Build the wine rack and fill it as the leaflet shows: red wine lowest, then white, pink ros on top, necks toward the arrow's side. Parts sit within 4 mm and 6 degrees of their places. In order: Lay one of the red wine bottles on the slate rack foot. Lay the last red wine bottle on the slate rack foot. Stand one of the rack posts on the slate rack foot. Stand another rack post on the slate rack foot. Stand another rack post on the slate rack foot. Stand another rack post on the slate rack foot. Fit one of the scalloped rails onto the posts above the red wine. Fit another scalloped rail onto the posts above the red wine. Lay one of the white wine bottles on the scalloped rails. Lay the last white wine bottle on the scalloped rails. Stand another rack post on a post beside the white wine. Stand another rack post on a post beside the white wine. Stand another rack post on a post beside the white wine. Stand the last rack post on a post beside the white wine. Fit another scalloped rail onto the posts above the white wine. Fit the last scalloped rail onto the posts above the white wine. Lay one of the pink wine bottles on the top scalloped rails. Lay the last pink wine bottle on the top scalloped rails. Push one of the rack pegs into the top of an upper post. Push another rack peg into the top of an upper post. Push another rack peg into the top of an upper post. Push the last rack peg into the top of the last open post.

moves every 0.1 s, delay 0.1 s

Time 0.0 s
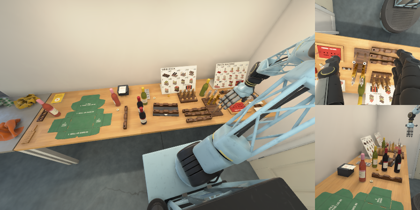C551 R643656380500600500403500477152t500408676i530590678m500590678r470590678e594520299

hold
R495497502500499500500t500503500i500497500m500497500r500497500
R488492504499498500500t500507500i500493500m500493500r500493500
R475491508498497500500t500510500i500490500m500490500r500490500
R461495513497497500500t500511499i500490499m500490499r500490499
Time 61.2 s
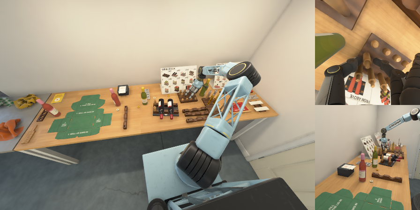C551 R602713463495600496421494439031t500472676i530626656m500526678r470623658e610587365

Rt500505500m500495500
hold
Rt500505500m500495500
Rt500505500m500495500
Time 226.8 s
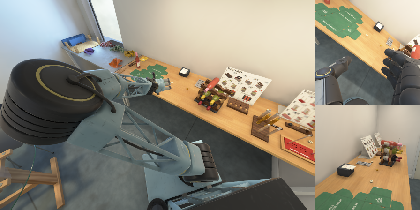C551 R504648418531561573593466489092t500441676i530556678m500556678r470556678e451539280

B493499514
R502500501 B499499506
R501501501 B508499502
B519499501
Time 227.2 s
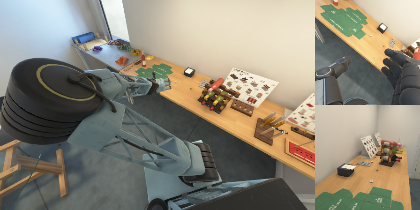C551 R505648418531561573593466489092t500441676i530556678m500556678r470556678e451538281

B530500502
B539500504
B548500503
B556500501
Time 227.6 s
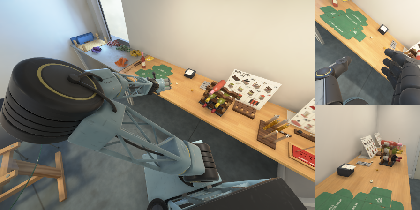C551 R505649418531562573593466490092t500441676i530556678m500556678r470556678e451538280

B562500500
B567500500
B571500499
B573500499
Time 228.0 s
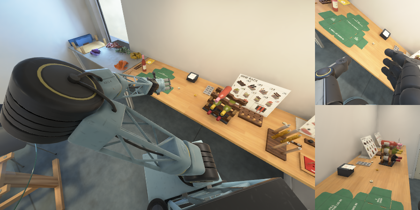C551 R505649418531562573593466490092t500441676i530556678m500556678r470556678e451538281

B573500499
B571500499
B568500499
B563500499
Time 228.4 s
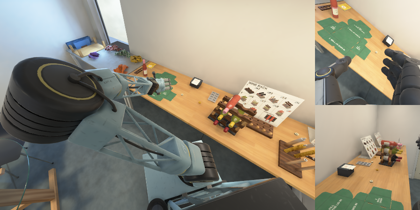C551 R505649418531562572593466490092t500441676i530556678m500556678r470556678e451538280

B557500499
B549500499
B540500499
B531500499
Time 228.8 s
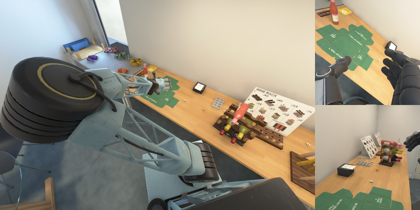C551 R505649418531562572593466490092t500441676i530556678m500556678r470556678e451538280

B521500499
B510500499
hold
hold
